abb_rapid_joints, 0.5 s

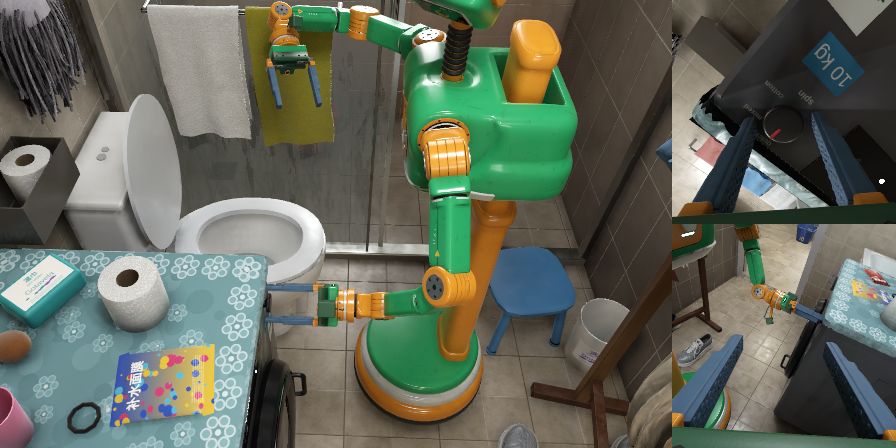R joints 78 52 -67 73 -35 93 -90, 361 -103 1010, -25 88 -41, 93 34 16, 80. L joints 170 127 131 86 81 56 21, 397 284 785, 100 0 -1, -1 66 -76, 54. Torso joints 737. Camera 240 937 1751, 2 -67 -74, -100 -4 0
T_ROB_R: MoveAbsJ [77.7,52.4,-66.7,72.5,-35.5,92.5,-90.0], vmax, fine, tool0;
T_ROB_R: g_MoveTo 80.0;
T_ROB_L: MoveAbsJ [170.4,127.2,131.4,86.2,80.7,56.5,20.5], vmax, fine, tool0;
T_ROB_L: g_MoveTo 54.3;
Set_torso [737.4];

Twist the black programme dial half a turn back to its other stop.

T_ROB_R: MoveAbsJ [77.6,52.4,-66.7,72.6,-35.5,92.4,-90.1], vmax, fine, tool0;
T_ROB_L: MoveAbsJ [164.8,126.6,133.6,88.7,79.3,58.7,20.1], vmax, fine, tool0;
T_ROB_L: g_MoveTo 80.0;
